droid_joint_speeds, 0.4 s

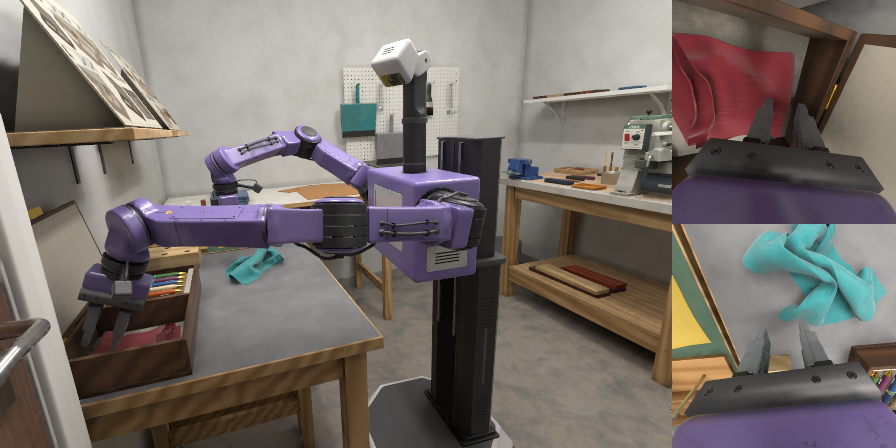R joints 131 29 52 85 -24 -97 63, 548 -164 87, 0 0 -100, -14 99 0, 42. L joints 101 22 77 41 -62 -82 -44, 759 262 45, 41 3 -91, 91 6 41, 32. Torso joints 575. Base. Camera 487 905 376, -22 -94 -26, -97 24 -5

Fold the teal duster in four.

[0.00, 0.00, 0.00, -0.01, 0.00, 0.00, -0.01, 0.55, 0.41, 0.42, -0.10, 1.07, -0.28, -0.02, 0.81, 0.66, -0.001, 0.000, 0.000, 0.000]
